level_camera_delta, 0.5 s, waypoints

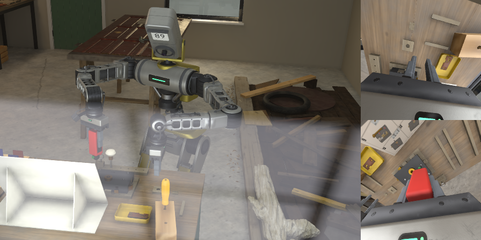R -319 814 1643, -1 100 0, -83 -1 56, 42. L -62 897 1571, 0 100 0, -13 0 -99, 24. Base. Camera 1027, 1 39 92, 100 -3 0

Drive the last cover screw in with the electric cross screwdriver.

R499499501500498499490 L473489522500500500500 B500500500
